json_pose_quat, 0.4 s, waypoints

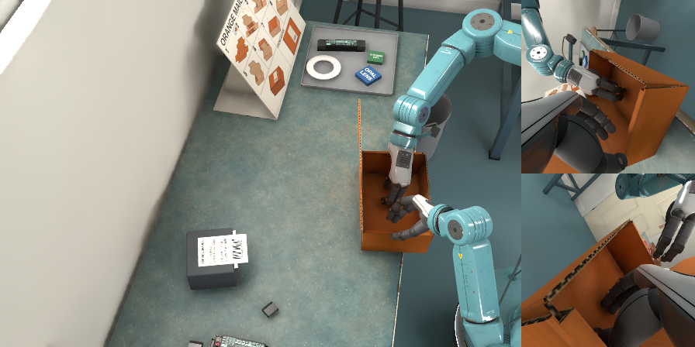R 527 -30 818, 26 8 -96, -16 99 4, 31, tips 14 22 124, 20 69 125, 4 68 124. L 504 126 910, 63 15 -76, -16 99 7, 32, tips 15 -23 124, 21 -70 125, 4 -70 125. Base. Camera 578 889 2114, 18 -57 -80, -97 -23 -5
{"right": {"position": [0.527, -0.030, 0.818], "rotation": [0.135, -0.075, 0.988, 0.029], "gripper": 0.031, "thumb": [0.014, 0.022, 0.124], "index": [0.020, 0.069, 0.125], "middle": [0.004, 0.068, 0.124]}, "left": {"position": [0.504, 0.126, 0.910], "rotation": [0.340, -0.062, 0.937, 0.059], "gripper": 0.032, "thumb": [0.015, -0.023, 0.124], "index": [0.021, -0.070, 0.125], "middle": [0.004, -0.070, 0.125]}, "base": [0.000, 0.000, 0.000]}

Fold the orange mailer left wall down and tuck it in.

{"right": {"position": [0.528, -0.031, 0.802], "rotation": [0.129, -0.077, 0.988, 0.028], "gripper": 0.019, "thumb": [0.016, 0.032, 0.123], "index": [0.020, 0.065, 0.125], "middle": [0.004, 0.068, 0.125]}, "left": {"position": [0.505, 0.126, 0.917]}}
